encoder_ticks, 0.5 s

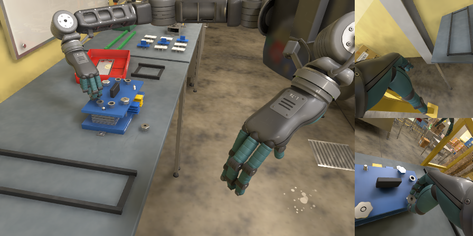R joints 82 48 -83 55 122 -90 -93, 599 -360 93, 0 0 -100, -15 99 0, 24, tips 15 29 125, 24 70 125, 6 66 126, -10 40 66. L joints 59 57 -40 126 57 -98 51, 497 235 229, 0 0 -100, -100 0 0, 96, tips 15 12 123, 21 -106 124, 4 -106 125, -12 -107 122. Torso joints 264. Base. Camera 792 433 533, -46 -69 -56, -85 53 5
2975,2594,1106,2668,3436,1028,985,24,15,29,125,24,70,125,6,66,126,-10,40,66,2717,2691,1597,3482,2699,937,2634,96,15,12,123,21,-106,124,4,-106,125,-12,-107,122,264,0,0,2048

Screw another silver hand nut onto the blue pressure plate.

2994,2809,1043,3031,3269,1447,1678,5,18,53,116,22,57,122,6,53,121,-10,40,61,2722,2689,1599,3480,2703,932,2632,96,15,12,123,21,-106,124,4,-106,125,-12,-107,122,260,0,0,2048
